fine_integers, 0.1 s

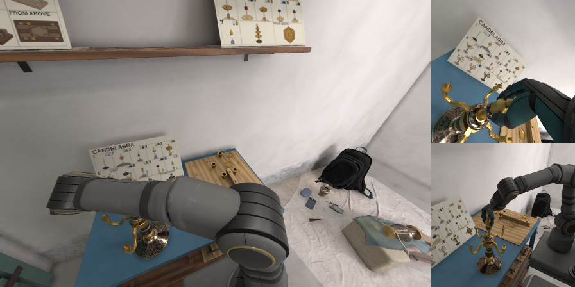R 366 292 287, -2 1 -100, 96 -29 -2, 21, tips 12 23 105, 20 57 105, 5 56 105. Base. Camera 21 128 707, 76 -29 -59, -36 -93 0
36572,29179,28738,-25140,-18559,176,2137,1154,2256,10451,2032,5664,10534,523,5643,10488,0,0,0

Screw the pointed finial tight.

36682,29130,28844,-29183,-11615,13,675,1355,3057,10251,1935,5281,10436,464,5210,10395,0,7,0
